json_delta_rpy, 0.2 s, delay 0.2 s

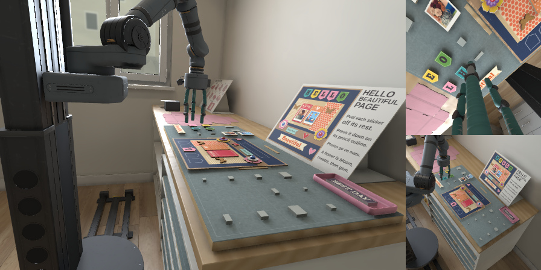R 436 149 77, 0 0 -100, -10 -100 0, 62. Base. Camera 220 -791 251, 26 93 -25, 97 -25 7

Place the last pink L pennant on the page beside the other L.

{"arm": {"position": {"x": 6.7, "y": 35.3, "z": -4.5}, "rotation": {"roll": -0.1, "pitch": -0.2, "yaw": -21.9}}}
